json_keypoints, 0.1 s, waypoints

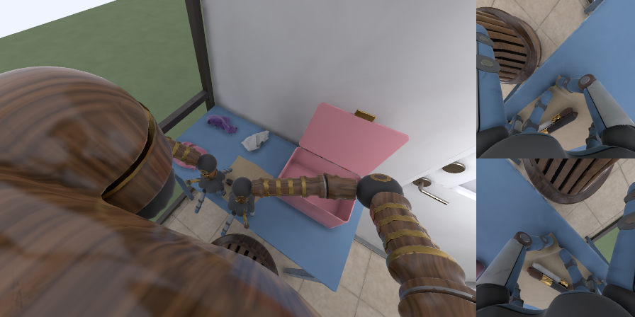R 295 169 808, 0 0 -100, 0 100 0, 26, tips 0 -21 178, 146 0 157, 0 24 179, -146 0 157. L 299 342 808, 0 0 -100, 0 100 0, 23, tips 0 19 178, 143 0 161, 0 -24 179, -142 0 161. Base. Head 35 58. Camera 90 43 1684, 43 30 -85, 57 -82 0
{"right": {"points": [295.6, 168.5, 928.0, 295.5, 146.2, 807.9, 295.5, 191.9, 808.1], "thumb": [0.0, -20.8, 178.1], "index": [146.2, 0.0, 157.3], "middle": [0.0, 24.4, 178.6], "ring": [-146.2, 0.0, 157.3]}, "left": {"points": [299.3, 342.5, 928.2, 299.1, 363.8, 808.2, 299.0, 320.5, 808.3], "thumb": [0.0, 19.3, 178.5], "index": [142.6, 0.0, 160.7], "middle": [-0.3, -23.6, 178.8], "ring": [-142.4, 0.1, 160.8]}, "base": [0.0, 0.0, 0.000], "head": [0.612, 1.012]}

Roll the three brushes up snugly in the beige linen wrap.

{"right": {"points": [295.6, 168.6, 926.1, 295.5, 145.7, 806.1, 295.5, 191.9, 806.1], "thumb": [0.0, -19.0, 179.1], "index": [145.5, 0.0, 157.8], "middle": [-0.1, 26.4, 178.6], "ring": [-145.5, 0.0, 157.8]}, "left": {"points": [299.4, 342.5, 926.1, 299.0, 363.6, 806.1, 298.9, 321.7, 806.1], "thumb": [0.0, 16.7, 178.4], "index": [146.1, 0.0, 158.0], "middle": [-0.4, -25.5, 178.6], "ring": [-145.6, 0.1, 157.8]}, "base": [0.0, 0.4, 0.000], "head": [0.611, 1.012]}
